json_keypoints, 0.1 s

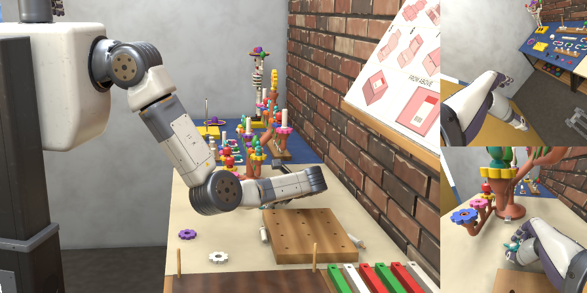R 444 -461 20, 8 60 -80, 98 11 18, 13, tips 16 27 123, 16 66 124, 6 44 74, -10 40 66, -21 39 59. L 549 300 587, 0 0 -100, -100 0 0, 96, tips 15 12 123, 21 -106 124, 4 -106 125, -13 -107 122, -28 -104 102. Base. Camera -920 -696 601, 93 26 -28, 27 -96 -1
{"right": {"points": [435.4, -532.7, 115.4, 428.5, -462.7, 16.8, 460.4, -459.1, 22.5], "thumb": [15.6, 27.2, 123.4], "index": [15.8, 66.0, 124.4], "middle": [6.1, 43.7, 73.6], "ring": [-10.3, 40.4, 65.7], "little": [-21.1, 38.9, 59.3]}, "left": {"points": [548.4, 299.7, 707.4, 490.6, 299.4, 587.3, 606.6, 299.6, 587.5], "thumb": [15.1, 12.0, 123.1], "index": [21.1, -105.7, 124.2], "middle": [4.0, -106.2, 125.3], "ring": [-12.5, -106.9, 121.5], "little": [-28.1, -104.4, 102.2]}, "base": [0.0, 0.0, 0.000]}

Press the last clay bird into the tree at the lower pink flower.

{"right": {"points": [435.1, -532.3, 114.1, 430.8, -462.1, 15.9, 457.5, -459.1, 20.7], "thumb": [16.6, 35.2, 121.4], "index": [16.9, 58.0, 122.4], "middle": [6.1, 43.7, 72.6], "ring": [-10.3, 40.4, 64.7], "little": [-21.1, 38.9, 58.3]}, "left": {"points": [548.2, 299.7, 707.4, 490.4, 299.4, 587.3, 606.4, 299.6, 587.5]}}
